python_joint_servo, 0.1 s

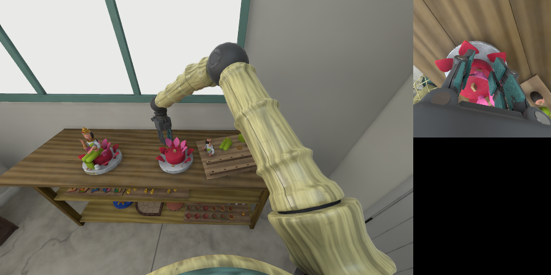R joints 118 3 29 71 -32 -58 8, 895 -27 126, -5 0 -100, 41 -91 -2, 37. Torso joints 640. Base. Head -19 38. Camera 132 -28 701, 75 -25 -61, -32 -95 0
arm.servo_j([2.055, 0.055, 0.515, 1.234, -0.561, -1.015, 0.134])
arm.gripper.move(0.037)
torso.move(0.640)
base.move(0.000, 0.000, 0.000)
head.move(-0.329, 0.660)

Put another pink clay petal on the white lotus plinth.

arm.servo_j([2.048, 0.054, 0.511, 1.234, -0.563, -1.004, 0.134])
arm.gripper.move(0.027)
